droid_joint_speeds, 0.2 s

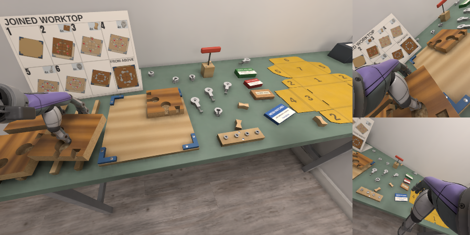R joints 118 117 -37 127 107 -93 26, 277 -417 284, 0 0 -100, 99 -17 0, 96, tips 15 -12 123, 21 106 124, 4 106 125, -13 107 122. L joints 118 73 -82 135 63 -71 54, 461 212 88, 0 0 -100, -98 19 0, 73, tips 15 -4 125, 24 -92 125, 7 -92 125, -10 -43 56. Torso joints 351. Base. Head -11 49. Camera 185 -15 378, 65 -13 -75, -19 -98 0

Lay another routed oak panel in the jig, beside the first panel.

[0.02, 0.03, -0.08, 0.04, -0.02, 0.05, 0.00, 0.00, 0.000, 0.000, 0.000, 0.000, 0.000, 0.000, 0.000, 0.000, 0.000, 0.000, 0.000, 0.000, -0.01, -0.54, -0.05, -0.10, 0.32, 0.40, -0.84, 0.39, 0.000, 0.000, 0.000, 0.000, 0.000, 0.000, 0.000, 0.000, 0.000, 0.000, 0.000, 0.000, 0.017, 0.000, 0.000, 0.00, 0.00, 0.00]
